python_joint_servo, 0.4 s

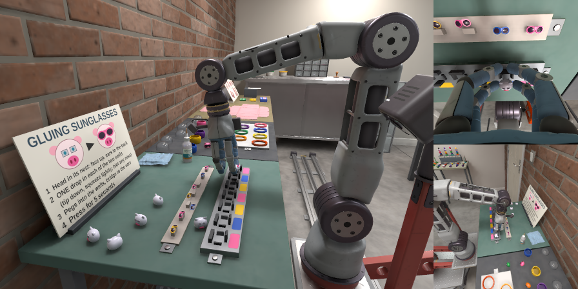R joints -1 -7 115 0 83 91, 604 4 44, -18 0 -98, 0 -100 0, 6, tips 18 -12 145, 18 10 143, -18 19 146, -18 -19 146. Torso joints 60. Camera 522 652 332, 17 -93 -32, -98 -18 1
arm.servo_j([-0.011, -0.130, 2.006, 0.002, 1.447, 1.580])
arm.gripper.move(0.006)
arm.move_thumb(0.018, -0.012, 0.145)
arm.move_index(0.018, 0.010, 0.143)
arm.move_middle(-0.018, 0.019, 0.146)
arm.move_ring(-0.018, -0.019, 0.146)
torso.move(0.060)

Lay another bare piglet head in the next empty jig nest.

arm.servo_j([-0.009, -0.126, 2.015, 0.005, 1.438, 1.575])
arm.move_index(0.018, 0.009, 0.143)
arm.move_middle(-0.018, 0.010, 0.143)
arm.move_ring(-0.018, -0.010, 0.143)
